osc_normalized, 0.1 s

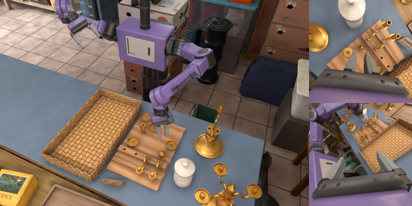R 399 -153 434, 17 74 -66, 88 -41 -24, 94. L 627 362 179, 22 20 -96, 65 -76 -1, 25. Base. Camera 1272 596 1101, -64 -28 -72, -40 92 1

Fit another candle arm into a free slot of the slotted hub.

[0.000, 0.000, 0.000, 0.000, 0.000, 0.000, -1.00, 0.051, -0.030, -0.041, 0.000, 0.003, -0.109, 0.48, 0.000, 0.000, 0.000]
